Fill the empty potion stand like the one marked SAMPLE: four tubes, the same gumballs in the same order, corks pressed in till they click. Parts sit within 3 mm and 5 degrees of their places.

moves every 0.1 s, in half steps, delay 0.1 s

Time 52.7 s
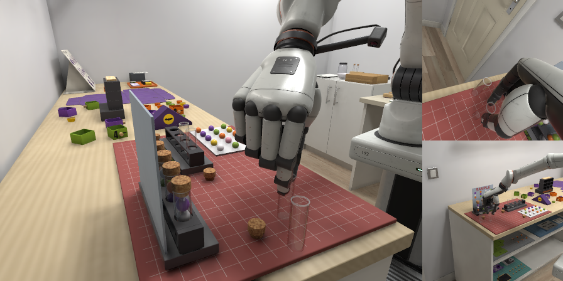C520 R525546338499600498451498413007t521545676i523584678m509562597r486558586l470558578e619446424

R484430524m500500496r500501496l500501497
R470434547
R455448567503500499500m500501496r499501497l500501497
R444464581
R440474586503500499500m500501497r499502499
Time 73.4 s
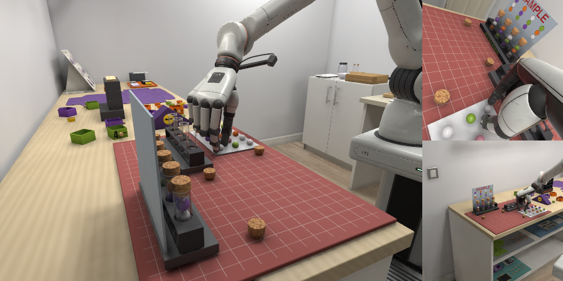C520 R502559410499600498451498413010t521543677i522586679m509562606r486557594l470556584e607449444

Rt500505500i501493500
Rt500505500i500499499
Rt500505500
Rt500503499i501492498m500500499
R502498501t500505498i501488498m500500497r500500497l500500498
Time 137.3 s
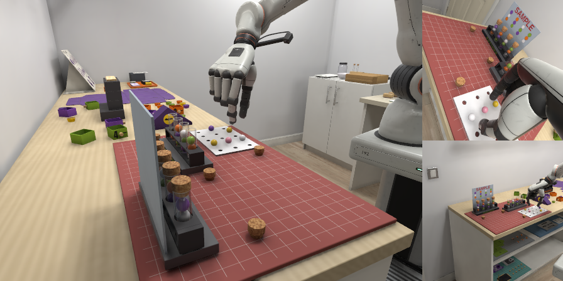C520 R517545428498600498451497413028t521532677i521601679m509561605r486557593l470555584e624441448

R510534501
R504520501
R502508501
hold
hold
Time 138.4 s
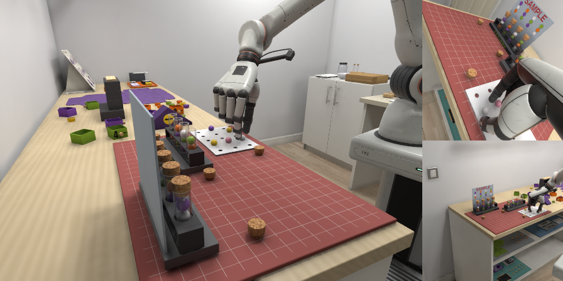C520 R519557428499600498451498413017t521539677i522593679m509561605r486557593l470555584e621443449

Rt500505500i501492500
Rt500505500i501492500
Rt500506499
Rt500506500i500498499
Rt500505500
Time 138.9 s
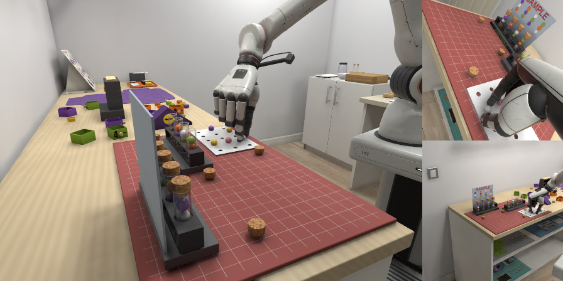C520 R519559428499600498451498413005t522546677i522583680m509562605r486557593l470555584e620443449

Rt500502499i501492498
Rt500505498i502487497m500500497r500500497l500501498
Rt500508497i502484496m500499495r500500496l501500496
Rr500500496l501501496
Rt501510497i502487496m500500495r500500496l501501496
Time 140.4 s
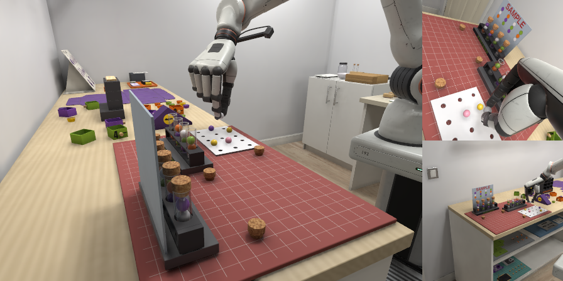C520 R499540426500600498451498413003t521547677i523580679m509562591r486559580l469559572e611447449

R402462485
R414468487
R428478489499502504500
R447500493
R470520496
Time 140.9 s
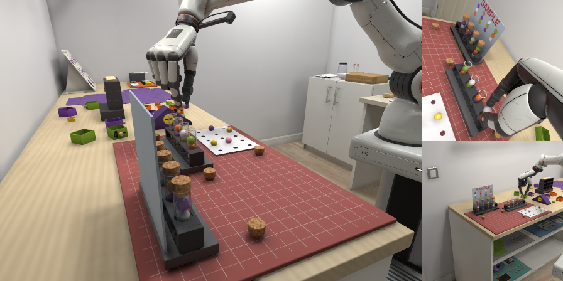C520 R475532422500600498451499413004t521547677i523580679m509564589r486561580l469559572e590462449

R486524498
R496518499
hold
hold
hold
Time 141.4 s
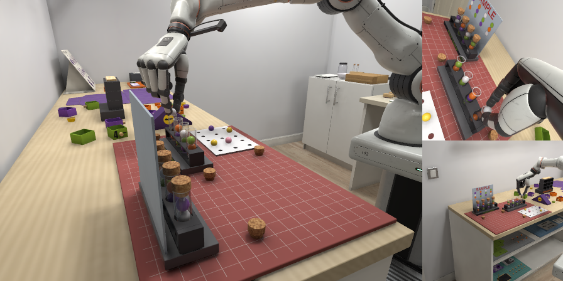C520 R470537421499600498451498413004t521547677i523580679m509564589r486561580l469559572e586466449

hold
R503500499t501508498i501492498
Rt500503499i500497499
Rt500499500i500501500
Rt500499500
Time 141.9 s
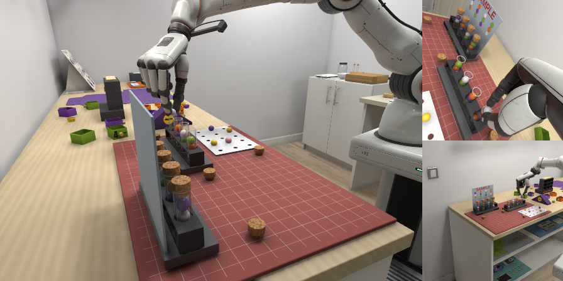C520 R470537421499600498451497413005t521546677i523581679m509564589r486561580l469559572e586466449

Rt500498500i500502500
R502496501t500498500i500502500
R504484501t500495500i499507500m500499502r500499502l500499502
R508472507t500490500i498513500m500500503r500496504
R518472521t500487500i498516499m500498510r500498508l500499506
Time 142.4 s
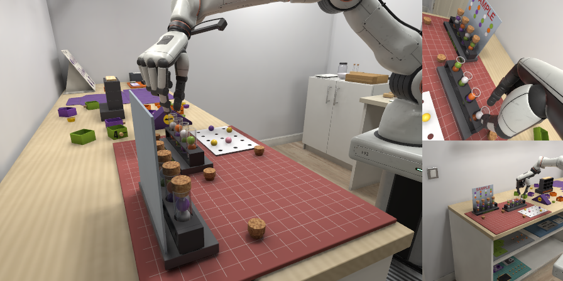C520 R470535421499600498451497413013t521541677i522586679m509564590r486560581l469558573e586465449

R532484536t500492500i499511499m500499506r500499506l502496506
R549504556t500498500m499499509r500500504l501498507
R561522571m499500508r500500503l500500504
R568532581r500500503l500501504
R567534579r500500503
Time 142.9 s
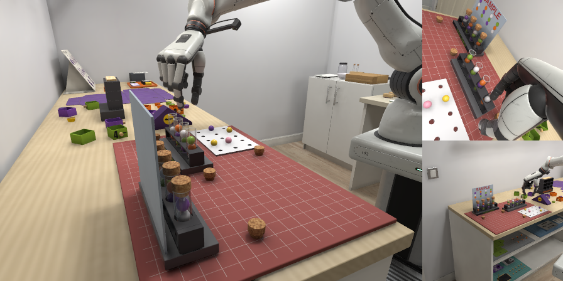C520 R484537438498600498451497413028t521532677i521601678m509562604r486558590l469556582e598455454

R564540574r500500503
R555544564m500500501r500500503l501499501
R538548544
R522550524
R510538508
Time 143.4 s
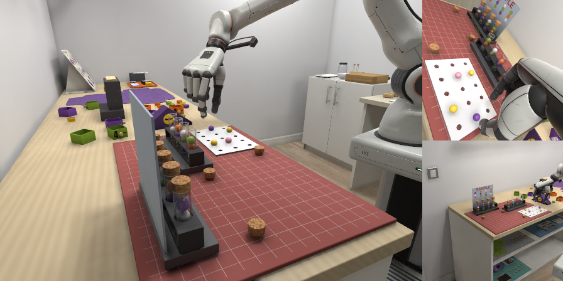C520 R496548452498600497451496413028t521532677i521601678m509561605r486557594l470555584e604452458

R504524501
R503510499
hold
hold
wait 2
R502504501t500506500i500495500
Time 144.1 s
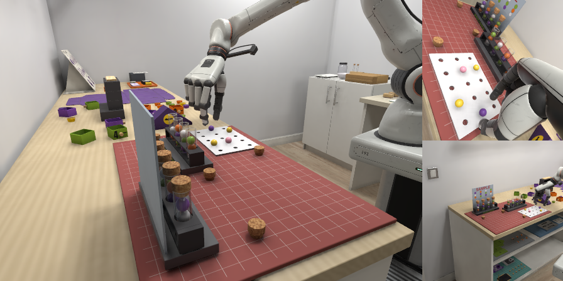C520 R496553453499600498451497413027t521532677i521601678m509561605r486557594l470555584e603453459

R502512501
R502522501t500506500
R500524500t500505500i500495500
R503520499t500505500
R503512499t500505500i500495500
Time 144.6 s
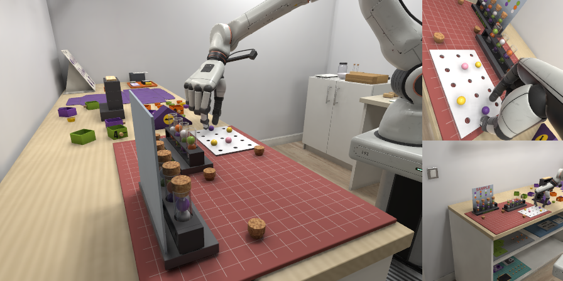C520 R496557453499600498451497413018t521540677i522596678m509561605r486557594l470555584e601454459

Rt500505500i500495500
Rt500505500i500495500
Rt500505500i500495500
Rt500505500i500494500
Rt500506500i500494500
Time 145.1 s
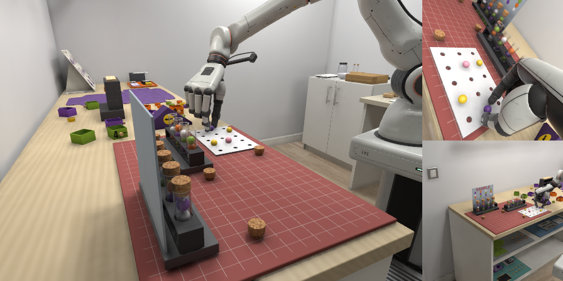C520 R496559453499600498451498413007t522547677i522588678m509562605r486557594l470555584e601454459

Rt500506500i501494500
Rt500503499i500498499
Rt500507497i501495498m500500498r500500499l500501499
Rt500510496i501491497m500499495r500500496l501500496
Rt501512496i502490497m500500495l501501496
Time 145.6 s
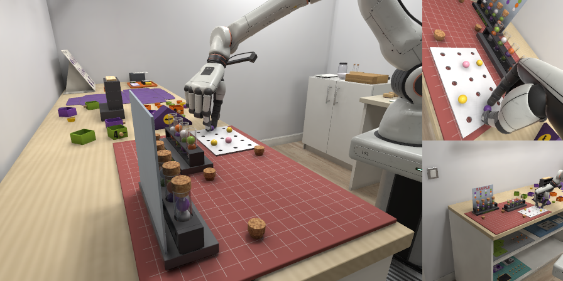C520 R496559453499600498451498413003t521549677i522584678m509562605r486557593l470555584e601454459

Rt501511497m500500495r500500496l501501496
R502488501m500500495r500500496l501501496
R501474498r500500496
R495450490m500500496r499501496l500501497
R486434479m500500496r499501496l500501497
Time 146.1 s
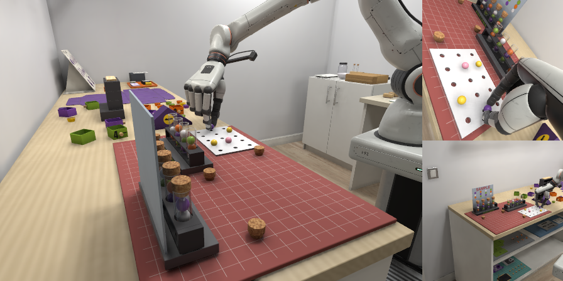C520 R496556453499600498451497413001t521550677i523583678m509562597r486557586l471557578e601454459

R469432460
R454442443t502510497m500500496r500501496l500501497
R445450429
R444456427m500501497r500502498l500501498
R447460432
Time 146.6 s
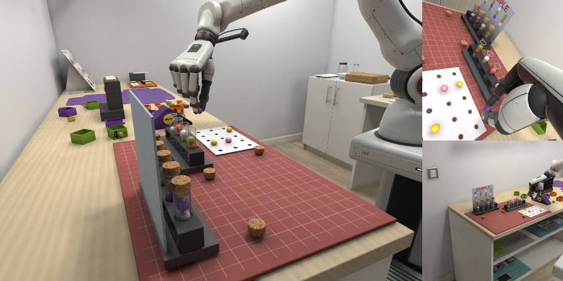C520 R486540440499600498451498413001t522550677i523583678m509562591r486559581l469559573e598455455

R451462438m500502498r499502499
R457468446
R464480455
R476502469
R487520483
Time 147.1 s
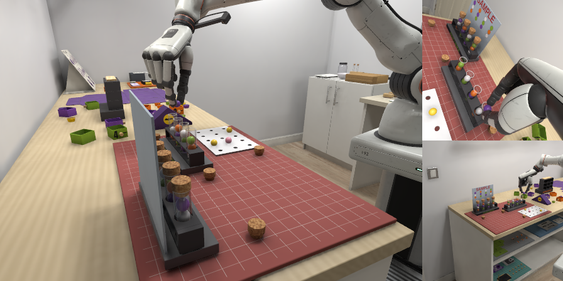C520 R472532424500600498451498413003t522550677i523583678m509564589r485560580l469559572e588464450

R494524492
R501516498
R502506501
hold
hold
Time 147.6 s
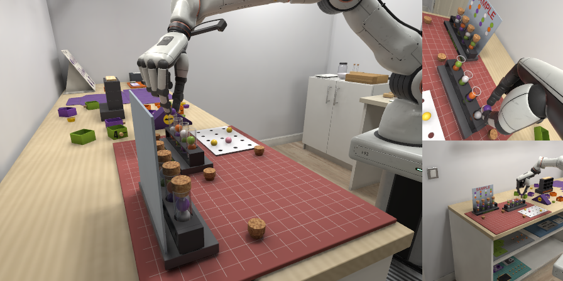C520 R470537422499600498451498413003t522550677i523583678m509564589r485560580l469559572e586466449

hold
hold
hold
R504496499
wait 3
R504500501t501508498i500493498
R503500503t500503499i500498499
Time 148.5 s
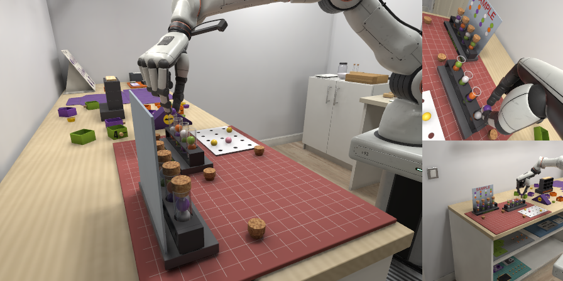C520 R470537422499600498451497413003t522550677i523583678m509564589r485560580l469559572e586465449

Rt500499500i500501500
Rt500499500
Rt500498500i500502500
Rt500498500i500502500
R503490499t500494500i499505500m500499502r500499502l500499502
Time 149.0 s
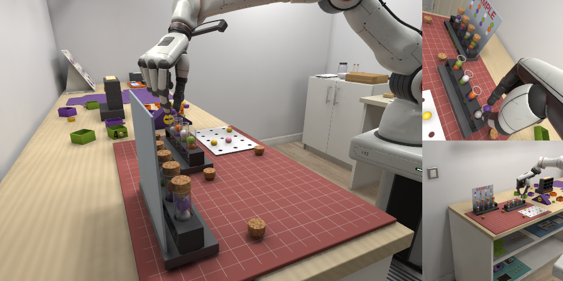C520 R470537422499600498451497413006t521548677i523585678m509564589r485560580l469559572e586465449

R498484499t500490500i499510500m500496506r500498506
R489494507t500485500i499514500m500496508r500499505l501497507
R480512517500502500500t500486500i499513500m500499510r500498509l501499504
R466530527500506500500t500491500m500500506l502497505
R457540534500510500500m500501507r500499506l501498504
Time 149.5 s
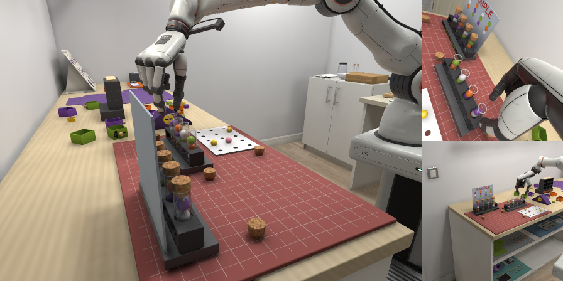C520 R468537424499600498450498413027t521532677i522601678m509560598r486558587l469556578e584468450

R455544536500510500500m500500503
R458542532501510503500m500500503r500500502l500500502
R469540524501508503500m499501502l501501502
R483534513r500500501
R492524506499502502500m500501501l500501502
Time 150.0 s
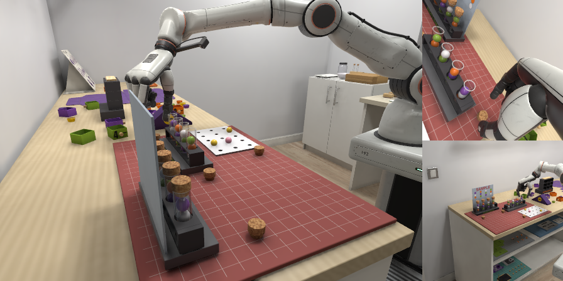C520 R456549432500600498443498418033t521528677i521604678m509561604r486557593l470555583e575482453

R497514501
R502504501l500500501
hold
hold
hold
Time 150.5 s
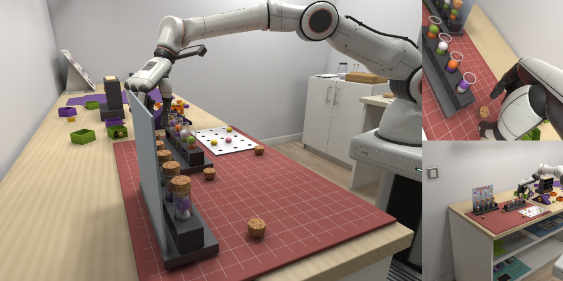C520 R455553433499600498443498418033t521528677i521604678m509562605r486557594l470555585e574484453

R502506501t500503500i500496500
R502514501t500506500i500494500
R502522501i500494500
R503524499t500505500i500493500
R503520499t500504500i500493500
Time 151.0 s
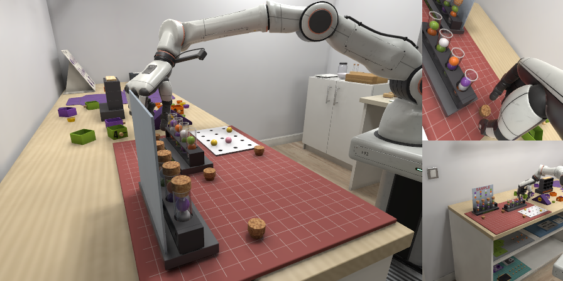C520 R455556433499600498443498418026t521533677i522599678m509562605r486557594l470555585e573484454

R502512501t500504500i500493500
Rt500505500i500493500
R503500499t500505500i500493500
R503498499t500505500i501493500
Rt500505500i501493500
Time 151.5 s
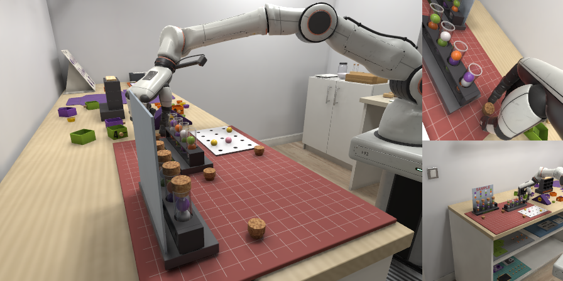C520 R455560433499600498443498418014t522540677i522588679m509562605r486557594l470555585e573485454

Rt500501500i500497499
Rt500506498i501492497m500500499r500500498l501500499
Rt501512496i502487495m500499495r500500496l501500496
Rt501517495i502485495r500500496
Rm500500495r500500496l501501496
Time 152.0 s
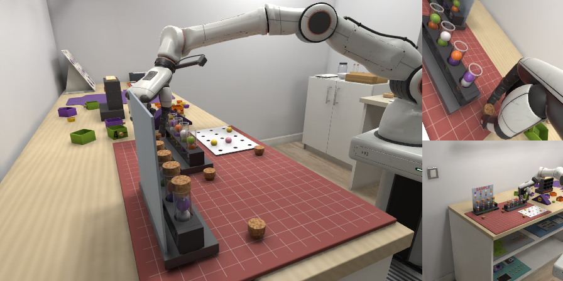C520 R455560433499600498443498418010t521542677i523584678m509562604r486557592l470555583e573485454

Rm500500495r500500496l501501496
R503494499t502516496r500501496
R503482499m500500496r500501496l500501497
R504466499m500500496r500501496l500501497
R508438494501498503500
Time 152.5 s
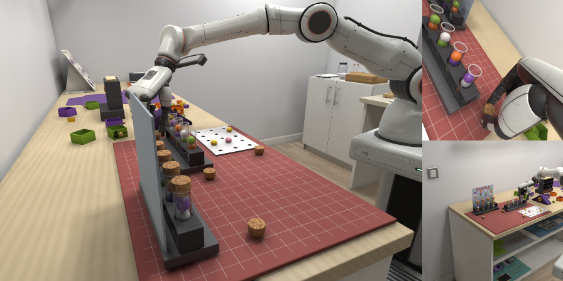C520 R455558433499600498443498418009t521542676i522584678m509562596r486557586l470557577e573485454

R516416490501496503500m500500496r500501496l500501497
R531408476500492500500
R545414464501490498500m500501497r499502498l500501498
R552434456501490498500
R551456460501492498500m500502498r499502499l500501499
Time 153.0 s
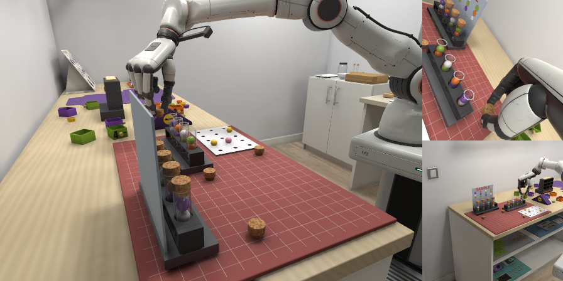C520 R460538429498600498447497415009t521543676i522584678m510562591r486559581l469559573e579475451

R542482468499494497500
R531500476499496497500
R516512489
R508514496
hold
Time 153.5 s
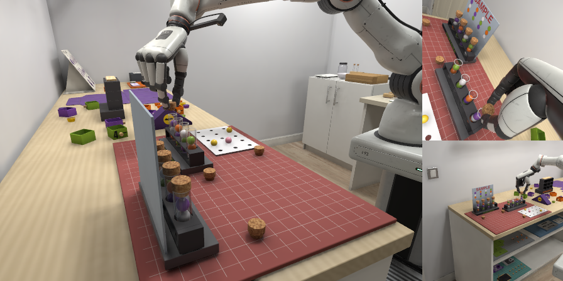C520 R469534421498600498451498413010t521543676i522584678m510564589r485560580l469560572e586466448

hold
R502496501
hold
hold
R502500501
R501504503
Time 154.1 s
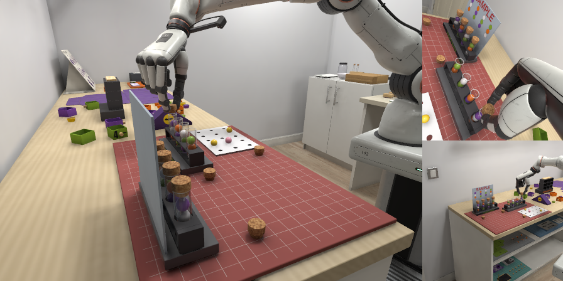C520 R470535421499600498451498413010t521543676i522584678m510564589r485560580l469560572e586466448

R502506501t503516496r500501499
R504506501
R504506499
R502506501
R503506499
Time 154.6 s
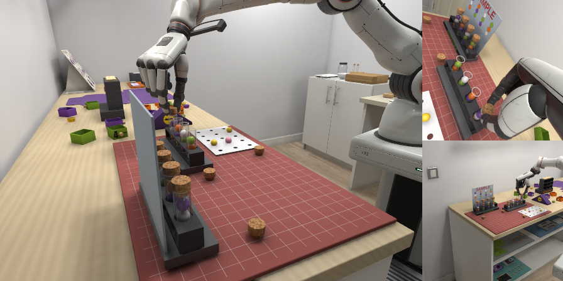C520 R470537421499600498451498413010t522543676i522584678m510564589r486561579l469560572e586466448

R502504501
hold
R502500501
hold
hold
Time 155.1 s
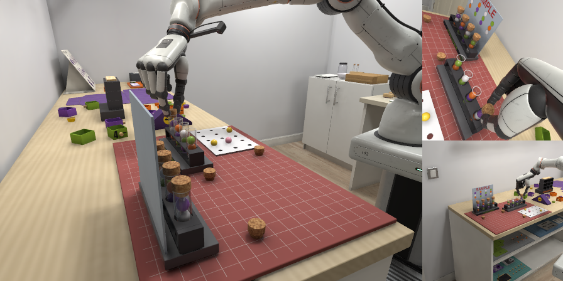C520 R469538421499600498451498413010t522543676i522584678m510564589r486561579l469560572e586466448

R504504499t503519495i503483495
R503510499t504528491i505474490m500499501r500500501l501499501
R502514501t504530490i505472489
R502520501i504471488r500501500
R504522501m500501499l500500499
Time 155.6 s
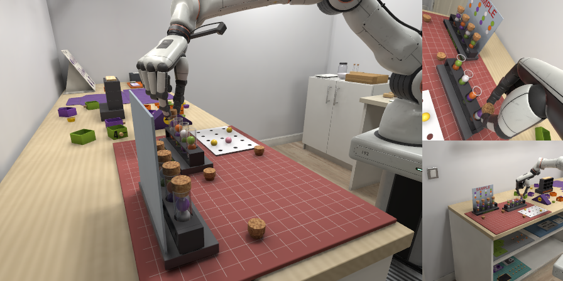C520 R469539421499600498451498413008t522544676i523584678m510563590r486561580l469559573e586466448

R502522501
Rt502529490i505470488
hold
R503514499
R502508501
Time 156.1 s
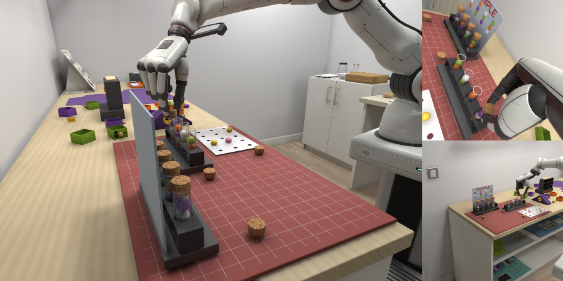C520 R470539421498600498451498413009t521544676i522584678m510564589r486562580l469559572e586466448

R502502501
R502498501
hold
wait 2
R503498499t502515496i503484495
Rt501500500i500499500
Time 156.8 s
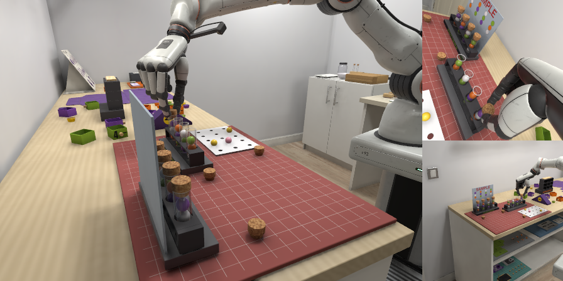C520 R470539421499600498451498413009t521544676i522584678m510564589r486562580l469559572e586466448

Rt500499500i500501500
R502498501t500499500i500501500
Rt500499500i500502500
R502496501t500498500i500502500
R502486501t500492500i499512499m500497504r500497504l501498505
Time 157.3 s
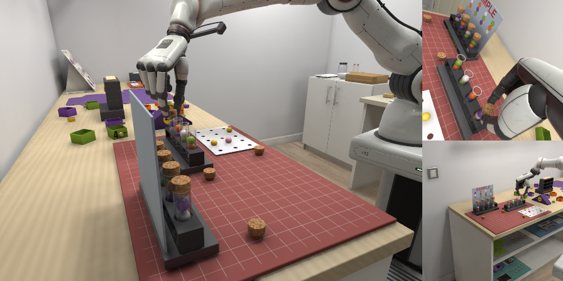C520 R470539421499600498451498413014t521541676i522587679m510564589r486562580l469559572e586466448

R504472499t500487500i499516499m500499505r500498504l501498504
R509454490501500503500t500488500i499514500m499498511r500497509l501498508
R514444477t500495500m499500509r500499506
R528460452501500503500m499500509r500500505l501499503
R542486430503500505500m500499504r500500503l500500502
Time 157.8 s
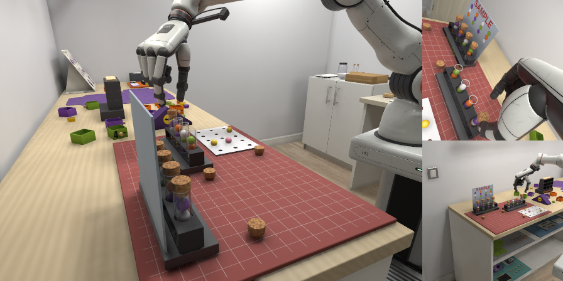C520 R471529418498600499451498413034t521528676i521604678m509562601r486558589l469556581e588464447

R552504412504500508500m500500503r500500503l500500502
R556512407506500508500t500501500m500500502r500500503l501500503
R557516403505498510500m500501502r500499502l501500502
R556518405505498510500l501500502
R553524408503500509500r500499501
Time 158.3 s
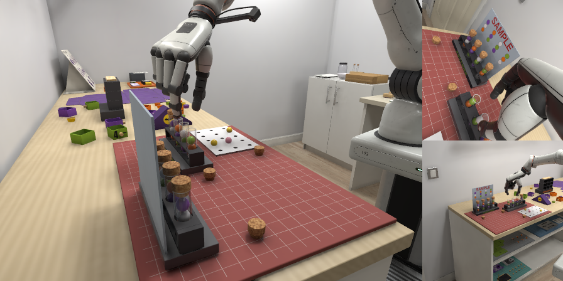C520 R484531393490599503451498413033t521529676i521604678m509562605r486558593l470556584e603452439

R553534410504500508500
R542548430504500508500
R531562449502500507500
R521566469
R508554488
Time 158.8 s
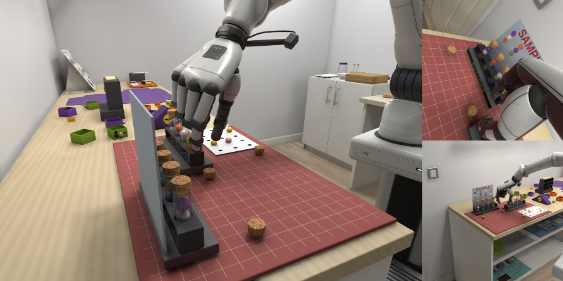C520 R495545373484598507451499413033t521529676i521604678m509562605r486557594l470556585e611448432

R503536499
R502522501
R502508501
hold
hold
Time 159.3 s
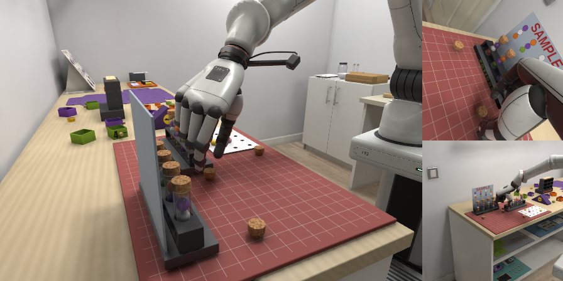C520 R496552372484598507451498413033t521529676i521604678m509562605r486557594l470556585e609449431

hold
hold
hold
R499498502
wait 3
R502506501t500505500i500494500
R501516503
